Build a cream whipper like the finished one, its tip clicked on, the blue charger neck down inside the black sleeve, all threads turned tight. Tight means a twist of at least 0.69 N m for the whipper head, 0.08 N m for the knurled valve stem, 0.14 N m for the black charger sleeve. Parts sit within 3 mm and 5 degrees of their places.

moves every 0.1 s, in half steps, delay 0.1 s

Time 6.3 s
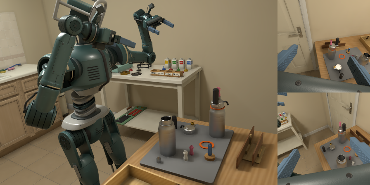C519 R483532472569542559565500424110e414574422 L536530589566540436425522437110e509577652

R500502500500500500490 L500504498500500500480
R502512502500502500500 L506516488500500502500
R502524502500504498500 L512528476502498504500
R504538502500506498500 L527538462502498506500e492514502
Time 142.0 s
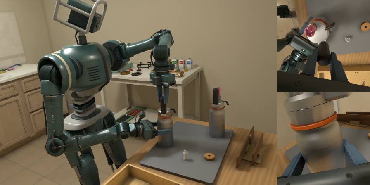C519 R522637501594517529529500404074e397634477 L518600491500600500563500422026e530539566

L502500500498586498500
L500500500498606498500
L502502500498608498500e502506500
L502502500496608498500
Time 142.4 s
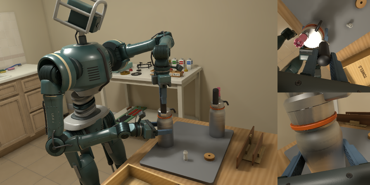C519 R522637501594517529529500404074e397634477 L518600491499600500504500400026e531542565

L502502500496608498500
L502502500496610498500
L502502498496610498500
L502502498494610498500
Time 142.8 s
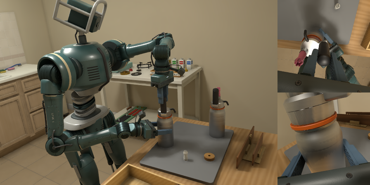C519 R522637501594517529529500404074e397634477 L518600491500600501429501430026e531544565

L502502500494610498500
L502502500496610500500
L502502500496610500500
L500502500496610500500
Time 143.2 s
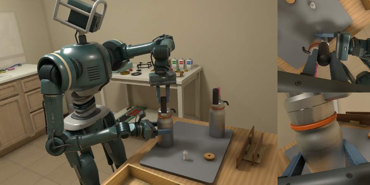C519 R522637501594517529529500404074e397634477 L518600491500600501400500494026e532546565

L500502500496608500500e502506504
L502502500496610500500
L502502500496610500500
L502502500496608498500
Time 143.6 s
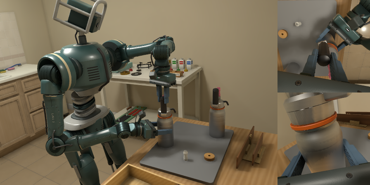C519 R522637501594517529529500404074e397634477 L518600491500600500436500577026e532548565

L502502500496610498500
L502502500496610500500
L502502498496610500500
L500502498496610498500e500500500
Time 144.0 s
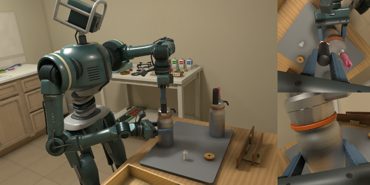C519 R522637501594518529529500404074e397634477 L518600491500600501514499599026e532550565

L500502498496606500500
L502502500496590500500
L502502500496572500500
L502502500496556500500
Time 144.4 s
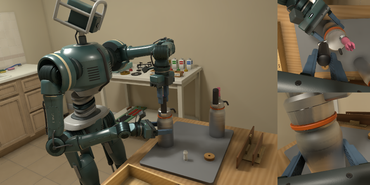C519 R522637501594517529529500404074e397634477 L518600491500600501576499565026e532550565

L500502498496546500500
L500502498498536500500
L500502498498530500500
L502502500498526502500
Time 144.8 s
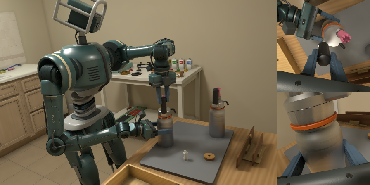C519 R522637501594517528529500404074e397635478 L518600491501600501593499538026e532551565

L502502500498520502500
L502502500498512502500
hold
hold
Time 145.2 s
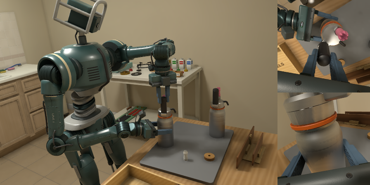C519 R523637501594518528528500404074e397635479 L518600491500600500596500527026e532552565

R500500500500500500500
hold
hold
L500502498498502500500
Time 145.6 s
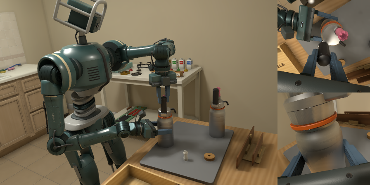C519 R523637501595518527527500404074e397635480 L519600491500600501596500527026e532552565

R500500500500498500526 L500502498498502500524
hold
hold
hold
hold
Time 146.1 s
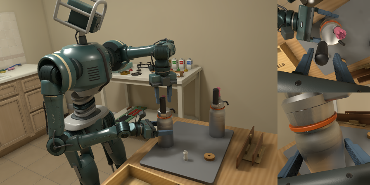C519 R523637501594518528528500404092e397635479 L519601491500600500597500526047e532552565

hold
R500500498
R490500496500498498500 L500484502
R474498492 L500464502
